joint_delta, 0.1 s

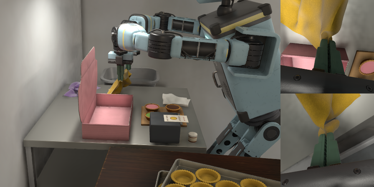R joints 117 33 -92 93 93 -90 -7, 531 -159 127, 1 0 -100, 92 -40 1, 1. L joints 117 8 -93 70 94 -89 -35, 559 9 122, 0 0 -100, -99 13 0, 2. Torso joints 432. Base. Camera 460 1450 580, 0 -94 -35, -100 -1 3

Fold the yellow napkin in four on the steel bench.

R515496514482514478450499 L518497515489512476502498
